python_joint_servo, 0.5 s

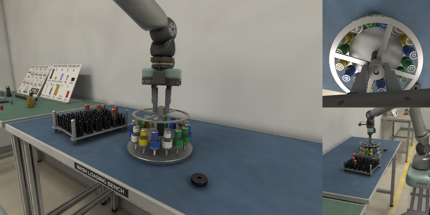R joints -33 15 -41 106 11 63 -31, 490 -18 132, 0 0 -100, 32 -95 0, 27. Torso joints 436. Camera 63 -293 243, 82 53 -21, 55 -84 3
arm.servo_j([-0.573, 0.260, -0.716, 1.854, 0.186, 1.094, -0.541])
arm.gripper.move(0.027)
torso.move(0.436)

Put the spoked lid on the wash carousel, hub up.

arm.servo_j([-0.554, 0.287, -0.700, 1.890, 0.214, 1.037, -0.570])
arm.gripper.move(0.046)
